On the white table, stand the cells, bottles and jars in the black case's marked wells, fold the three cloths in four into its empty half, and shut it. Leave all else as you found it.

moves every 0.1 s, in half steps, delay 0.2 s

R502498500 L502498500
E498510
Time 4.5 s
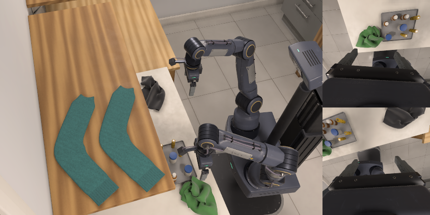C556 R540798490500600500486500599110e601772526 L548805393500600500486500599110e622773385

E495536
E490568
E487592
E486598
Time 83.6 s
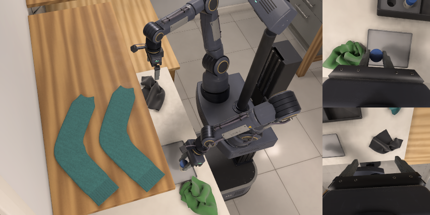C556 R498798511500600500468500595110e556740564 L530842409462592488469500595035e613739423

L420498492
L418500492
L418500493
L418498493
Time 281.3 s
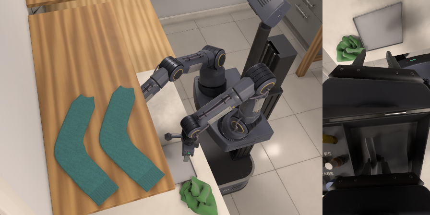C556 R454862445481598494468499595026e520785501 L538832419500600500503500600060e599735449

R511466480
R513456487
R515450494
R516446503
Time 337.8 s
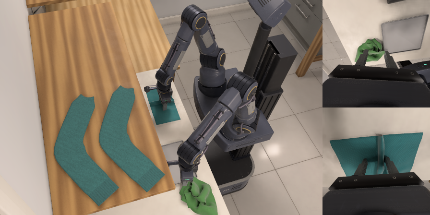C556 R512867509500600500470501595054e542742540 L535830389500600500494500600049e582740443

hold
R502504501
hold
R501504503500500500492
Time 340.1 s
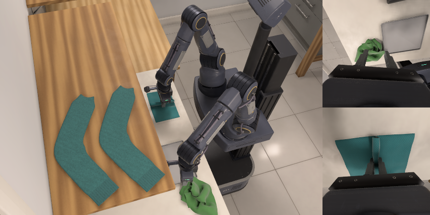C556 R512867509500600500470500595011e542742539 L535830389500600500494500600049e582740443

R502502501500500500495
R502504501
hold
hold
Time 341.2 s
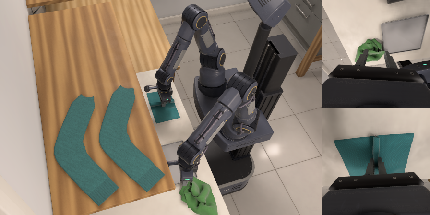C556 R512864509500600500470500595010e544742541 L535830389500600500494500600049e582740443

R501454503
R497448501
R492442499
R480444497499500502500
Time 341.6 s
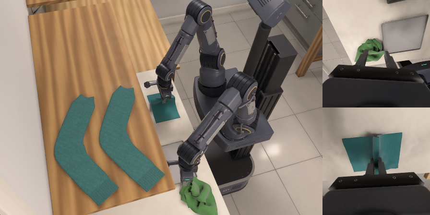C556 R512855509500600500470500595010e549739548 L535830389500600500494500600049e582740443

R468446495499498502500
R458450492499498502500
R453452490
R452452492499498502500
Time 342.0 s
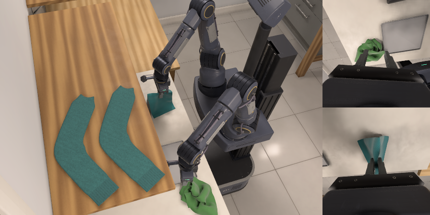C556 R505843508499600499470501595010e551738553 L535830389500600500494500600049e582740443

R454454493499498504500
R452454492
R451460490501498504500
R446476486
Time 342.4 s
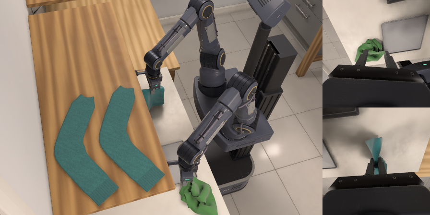C556 R494833506498600499469501595010e549738552 L535830389500600500494500600049e582740443

R442490483499500504500
R439500480
R437504479499500504500
R436506478498500506500
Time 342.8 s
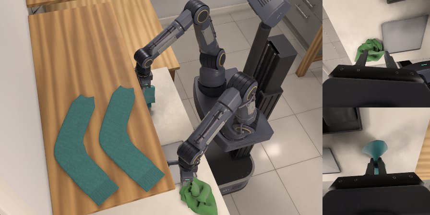C556 R482830502496600498468500595010e543741546 L535830389500600500494500600049e582740443

R437504479
R437504481499500504500
R437506481499500504500
R437506479496500505500
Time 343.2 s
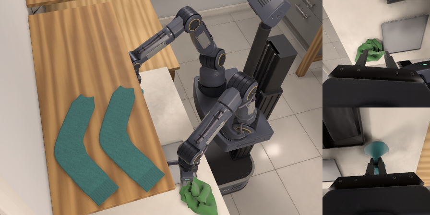C556 R467831497493600498468500595010e534747538 L535830389500600500494500600049e582740443

R437506479
R439508480499500504500
R443510481
R451512482
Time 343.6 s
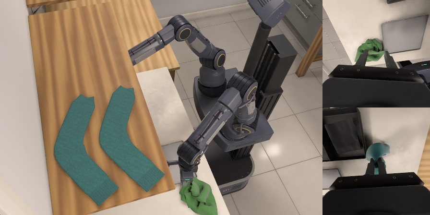C556 R453833492491600497468500595010e525755532 L535830389500600500494500600049e583740443

R457514483
R466512489
R473508491
R479506493
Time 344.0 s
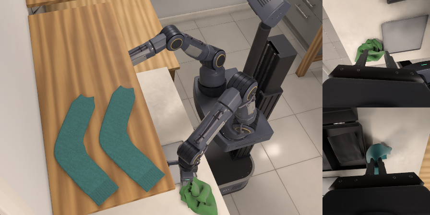C556 R444836488490599497468500595010e517764527 L535830389500600500494500600049e583740443

R487504496
R494502498
hold
hold
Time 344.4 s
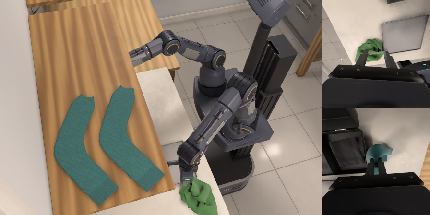C556 R440837487490599497468500595010e515768526 L535830389500600500494500600049e583740443

hold
hold
hold
hold
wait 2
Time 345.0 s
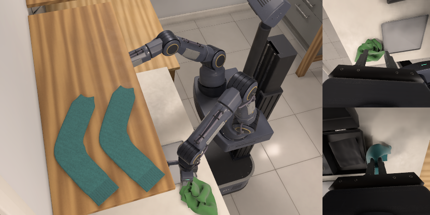C556 R440837487490599496468500595010e515768526 L535830389500600500494500600049e583740443

hold
hold
R503490503500502500500
R503482505500504500500
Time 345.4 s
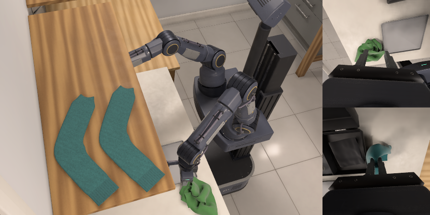C556 R440837487490599496468500595010e515768526 L535830389500600500494500600049e583740443

R504472508500506500500
R508464509501506498500
R509456510501508498500
R511448512501512498500
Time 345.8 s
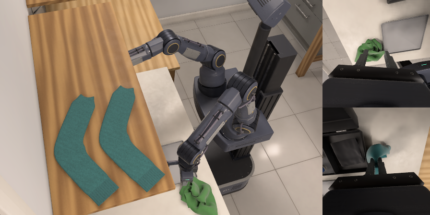C556 R441832488490599497472500596010e516766526 L535830389500600500494500600049e583740443

R512440515501514498500
R513434517499516496500
R521444520499520496500
R528456522499526496500
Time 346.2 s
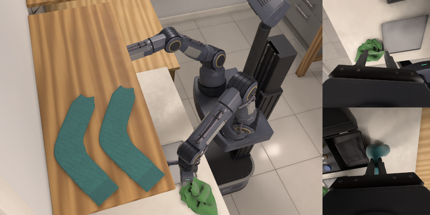C556 R443820490492600498482500598010e517764527 L535830389500600500494500600049e583740443

R539470524501530496500
R544478525499534496500
R548482527499534496500
R548482527499534496500
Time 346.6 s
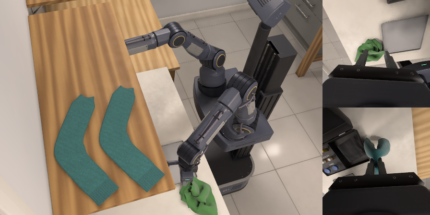C556 R450813495495600499504501600010e523757531 L535830389500600500494500600049e583740443

R547482524499534497500e538468513
R546482526499534497500
R547480524499532496500
R546480526499534496500
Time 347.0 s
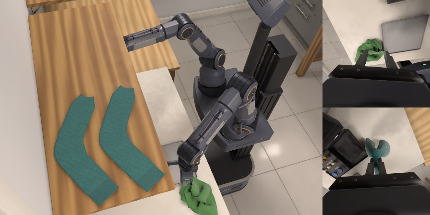C556 R460809500497600500529501596010e533749535 L535830389500600500494500600049e582740443

R545484524499534496500
R545486524499534496500
R545490522501534498500
R546494520500534500500
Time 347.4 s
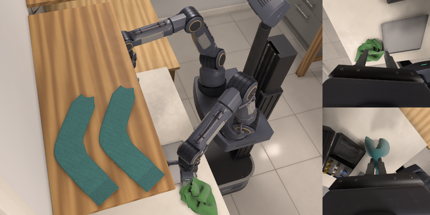C556 R469806505500600500553501585010e540743540 L535830389500600500494500600049e582740443

R544496519500534500500
R544496519500534500500
R545496517500534500500
R545496517500534500500
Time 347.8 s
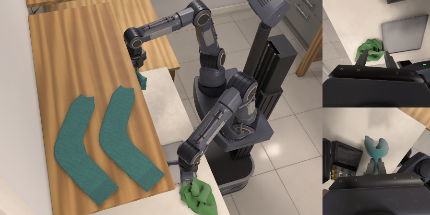C556 R479805509500600500573501569010e548739546 L535830389500600500494500600049e582740443

R540496518501530498500
R535496516501526498500
R530496512500522500500
R524498510500518500500
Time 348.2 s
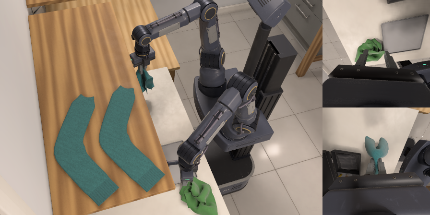C556 R487804513500600500586500550010e555737552 L535830389500600500494500600049e582740443

R518498508500512500500
R515498505500508500500
hold
R503498503500502500500
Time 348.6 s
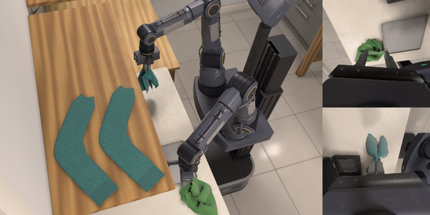C556 R491804514500600500591500541003e558736555 L535830389500600500494500600049e582740443

hold
hold
hold
hold
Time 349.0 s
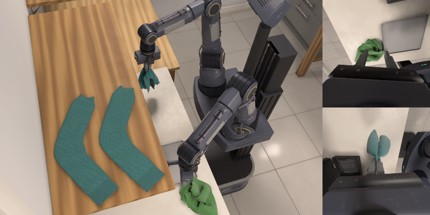C556 R491804514500600500592500540003e558736555 L535830389500600500494500600049e582740443

hold
hold
hold
hold
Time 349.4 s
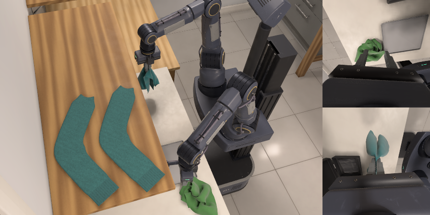C556 R491804514500600500592500540003e558736555 L535830389500600500494500600049e582740443

hold
hold
hold
hold
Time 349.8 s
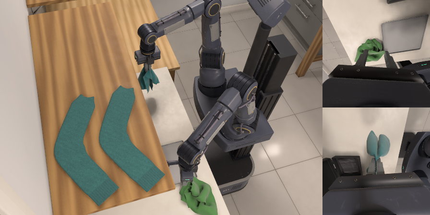C556 R491804514500600500592500540003e558736555 L535830389500600500494500600049e582740443

hold
hold
hold
hold
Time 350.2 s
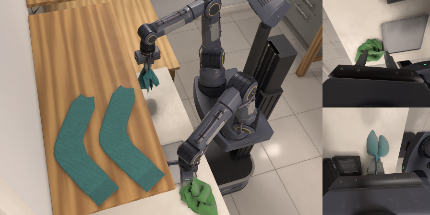C556 R491804514500600500592500540003e558736555 L535830389500600500494500600049e582740443

hold
hold
hold
hold
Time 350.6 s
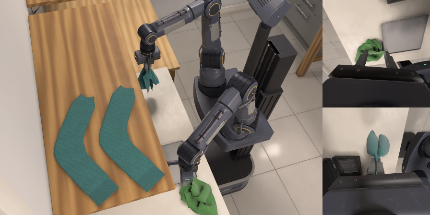C556 R491804514500600500592500540003e558736555 L535830389500600500494500600049e582740443

hold
hold
hold
hold
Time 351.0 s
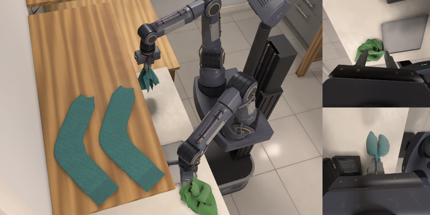C556 R491804514500600500592500540003e558736555 L535830389500600500494500600049e582740443

hold
hold
hold
hold
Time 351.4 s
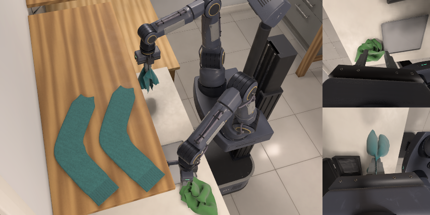C556 R491804514500600500592500540003e558736555 L535830389500600500494500600049e582740443

hold
hold
L501500503
L496504511504506501500
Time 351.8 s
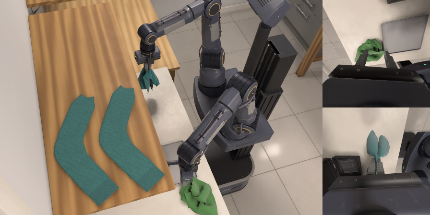C556 R491804514500600500592500540003e558736555 L535830389500600500494500600049e582740443

L488512530509514503500
L480520548516522508500e491502497
L473526567524530510500e487504496
L469530585529536514500e486506491
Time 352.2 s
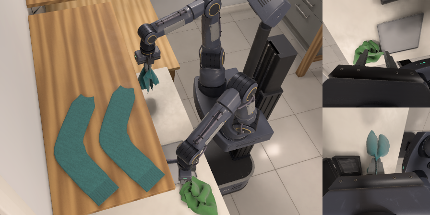C556 R491804514500600500592500540003e558736555 L532832395498600507504493600049e582740442

L464532602533542520500e487508489
L461530616538546525500e485510487
L461524628540548530500e484512484
L462514633543548536500e482512484
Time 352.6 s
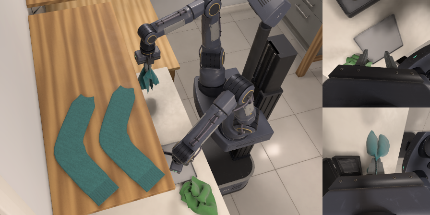C556 R491804514500600500592500540003e558736555 L524839416491594533536472589049e579742440

L466504632543546542500e481512481
L469496629544540546500e484512480
L471486623540534549500e484514478
L476478610536528550500e486514478
